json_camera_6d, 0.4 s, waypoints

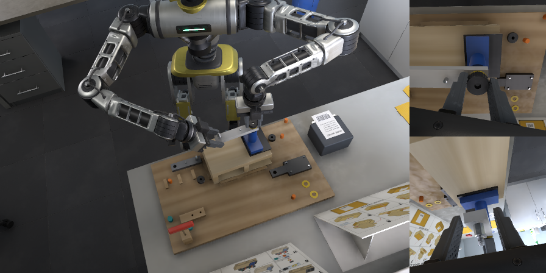R 43 6 1059, 74 16 66, -31 -79 53, 44. L 162 -46 1050, 10 53 84, 99 -11 -5, 29. Base. Camera 1109, -10 -53 -84
{"right": {"position": [0.043, 0.006, 1.059], "rotation": [-0.601, 0.595, 0.534, -0.306, -0.788, 0.534], "gripper": 0.044}, "left": {"position": [0.162, -0.046, 1.050], "rotation": [-0.071, -0.838, 0.541, 0.992, -0.114, -0.047], "gripper": 0.029}, "base": [0.000, 0.000, 0.000]}

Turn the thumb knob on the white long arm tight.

{"right": {"position": [0.042, 0.006, 1.059], "rotation": [-0.601, 0.595, 0.534, -0.306, -0.788, 0.534], "gripper": 0.044}, "left": {"position": [0.162, -0.046, 1.050], "rotation": [0.708, -0.631, 0.317, 0.699, 0.564, -0.439], "gripper": 0.044}, "base": [0.000, 0.000, 0.000]}
